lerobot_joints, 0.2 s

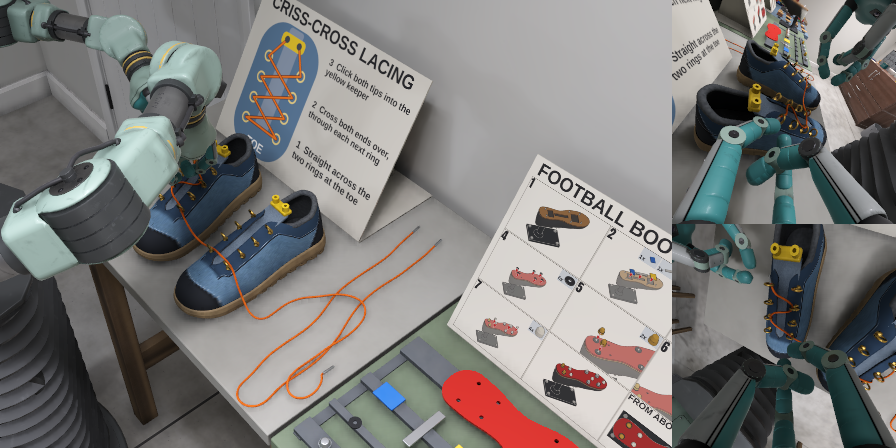R joints 115 13 -103 85 -76 84 -66, 479 59 166, -11 33 -94, 28 -90 -34, 18, tips 0 24 115, 11 6 146, -12 7 147. L joints 67 70 -67 111 -60 47 -100, 490 188 123, 29 -88 -37, -41 -46 78, 21, tips 0 -28 102, 12 -7 146, -12 -7 146. Torso joints 203. Base. Camera 460 -954 1000, 18 69 -70, 97 -26 0
{"right_j1.pos": 115.4, "right_j2.pos": 12.8, "right_j3.pos": -102.9, "right_j4.pos": 84.8, "right_j5.pos": -75.6, "right_j6.pos": 83.6, "right_j7.pos": -66.1, "right_grip.pos": 13, "right_thumb_x.pos": 0.0, "right_thumb_y.pos": 24.2, "right_thumb_z.pos": 114.5, "right_index_x.pos": 11.2, "right_index_y.pos": 6.5, "right_index_z.pos": 146.4, "right_middle_x.pos": -12.1, "right_middle_y.pos": 7.1, "right_middle_z.pos": 146.6, "left_j1.pos": 66.5, "left_j2.pos": 69.6, "left_j3.pos": -66.8, "left_j4.pos": 111.2, "left_j5.pos": -59.8, "left_j6.pos": 47.0, "left_j7.pos": -99.8, "left_grip.pos": 15, "left_thumb_x.pos": 0.0, "left_thumb_y.pos": -28.2, "left_thumb_z.pos": 102.0, "left_index_x.pos": 11.6, "left_index_y.pos": -7.0, "left_index_z.pos": 146.3, "left_middle_x.pos": -11.7, "left_middle_y.pos": -6.8, "left_middle_z.pos": 146.5, "t1.pos": 202.7, "forward.pos": 0.0, "left.pos": 0.0, "turn_left.pos": 0.0}

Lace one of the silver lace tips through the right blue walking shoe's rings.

{"right_j1.pos": 115.4, "right_j2.pos": 12.8, "right_j3.pos": -102.9, "right_j4.pos": 84.8, "right_j5.pos": -75.6, "right_j6.pos": 83.6, "right_j7.pos": -66.1, "right_grip.pos": 13, "right_thumb_x.pos": 0.0, "right_thumb_y.pos": 24.2, "right_thumb_z.pos": 113.9, "right_index_x.pos": 10.5, "right_index_y.pos": 6.9, "right_index_z.pos": 146.5, "right_middle_x.pos": -12.4, "right_middle_y.pos": 7.2, "right_middle_z.pos": 146.4, "left_j1.pos": 66.1, "left_j2.pos": 69.8, "left_j3.pos": -66.7, "left_j4.pos": 111.5, "left_j5.pos": -59.7, "left_j6.pos": 46.2, "left_j7.pos": -99.9, "left_grip.pos": 15, "left_thumb_x.pos": 0.0, "left_thumb_y.pos": -28.1, "left_thumb_z.pos": 100.3, "left_index_x.pos": 11.7, "left_index_y.pos": -7.0, "left_index_z.pos": 146.3, "left_middle_x.pos": -11.3, "left_middle_y.pos": -6.4, "left_middle_z.pos": 146.7, "t1.pos": 202.7, "forward.pos": 0.0, "left.pos": -0.2, "turn_left.pos": 0.0}
